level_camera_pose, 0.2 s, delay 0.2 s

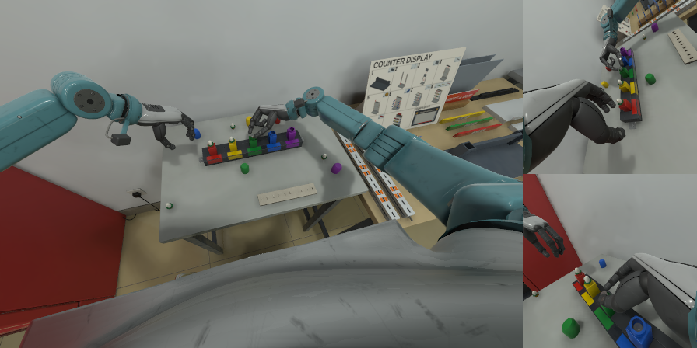R -27 461 435, -61 54 -58, -69 0 72, 5, tips 15 32 124, 16 60 126, 6 45 63. L -238 398 343, 0 100 0, -71 0 -70, 44, tips 15 -17 124, 24 -76 126, 6 -76 125. Base. Camera 551, 0 87 50, 100 0 0
R493615359439554442431500572005t500500500i500500500m500500500 L440600336500600500429500430044t500500500i500500500m500500500 B500500500

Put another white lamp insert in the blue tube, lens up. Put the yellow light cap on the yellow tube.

R493609361451571449428500569028t500483501i499518500m500499506 L440600336500600500429500430043
